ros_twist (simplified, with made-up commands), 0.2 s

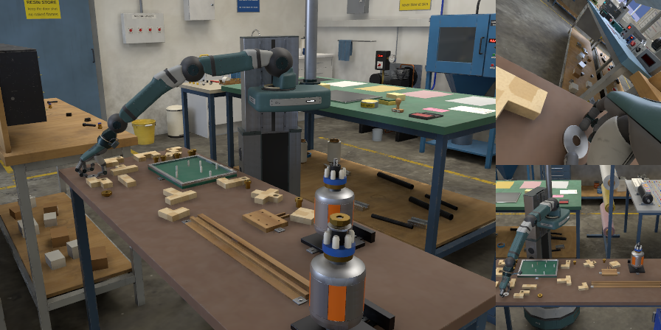R 71 -752 -4, 0 0 -100, -1 -100 0, 22, tips 17 21 107, 17 71 107, 7 44 69. Base. Camera 1892 -479 569, -94 18 -29, 19 98 -2

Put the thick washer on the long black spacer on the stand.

twist: {linear: {x: 0.000, y: 0.000, z: 0.012}, angular: {x: 0.00, y: 0.00, z: 0.00}}
gripper: {position: 0.007}
thumb: {thumb_x: 0.000, thumb_y: 0.000, thumb_z: 0.000}
index: {index_x: 0.000, index_y: 0.000, index_z: 0.000}
middle: {middle_x: 0.000, middle_y: 0.000, middle_z: -0.009}
cmd_vel: {linear: {x: 0.000, y: 0.000}, angular: {z: 0.00}}
